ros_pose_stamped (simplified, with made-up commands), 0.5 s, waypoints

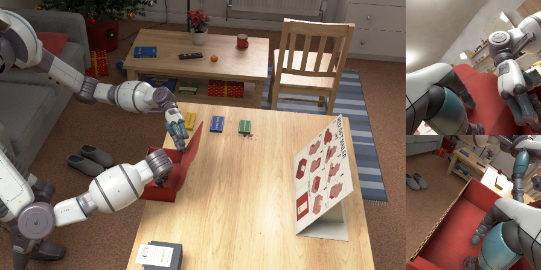R 714 -33 793, 1 1 -100, 0 100 1, 12, tips 22 36 152, 23 82 154, 9 54 91. L 770 82 899, 37 -61 -71, -38 59 -71, 19, tips 22 -31 153, 22 -86 155, 9 -55 93. Base. Camera 1028 -1320 2161, -9 76 -64, 99 13 2
right_pose: {position: {x: 0.7136, y: -0.0329, z: 0.7927}, orientation: {x: -0.002, y: 1.000, z: 0.004, w: 0.005}}
right_gripper: {position: 0.0119}
right_thumb: {thumb_x: 0.0220, thumb_y: 0.0357, thumb_z: 0.1521}
right_index: {index_x: 0.0230, index_y: 0.0821, index_z: 0.1539}
right_middle: {middle_x: 0.0089, middle_y: 0.0540, middle_z: 0.0909}
left_pose: {position: {x: 0.7704, y: 0.0822, z: 0.8986}, orientation: {x: -0.256, y: 0.887, z: -0.370, w: 0.100}}
left_gripper: {position: 0.0191}
left_thumb: {thumb_x: 0.0216, thumb_y: -0.0308, thumb_z: 0.1530}
left_index: {index_x: 0.0224, index_y: -0.0860, index_z: 0.1552}
left_middle: {middle_x: 0.0088, middle_y: -0.0546, middle_z: 0.0929}
base: {forward: 0.0000, left: 0.0000, turn_left: 0.000}

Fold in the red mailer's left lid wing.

right_pose: {position: {x: 0.7123, y: -0.0357, z: 0.7752}, orientation: {x: -0.003, y: 1.000, z: -0.002, w: 0.001}}
right_gripper: {position: 0.0175}
right_thumb: {thumb_x: 0.0217, thumb_y: 0.0316, thumb_z: 0.1532}
right_index: {index_x: 0.0220, index_y: 0.0850, index_z: 0.1548}
right_middle: {middle_x: 0.0089, middle_y: 0.0540, middle_z: 0.0910}
left_pose: {position: {x: 0.7299, y: 0.1089, z: 0.9030}, orientation: {x: -0.227, y: 0.895, z: -0.374, w: 0.090}}
left_gripper: {position: 0.0199}
left_index: {index_x: 0.0223, index_y: -0.0872, index_z: 0.1551}
left_middle: {middle_x: 0.0088, middle_y: -0.0545, middle_z: 0.0927}
